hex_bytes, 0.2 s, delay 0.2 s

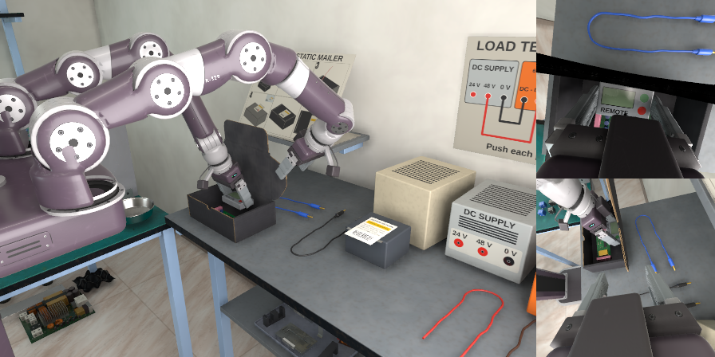R 46 382 995, -45 73 51, 75 -1 66, 68. L -117 522 1130, 28 93 26, 67 1 -74, 89. Base. Camera 579, -2 38 93, 100 5 0

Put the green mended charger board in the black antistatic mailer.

8027FC7FD8008008004597CD7FC891800800800262800800800
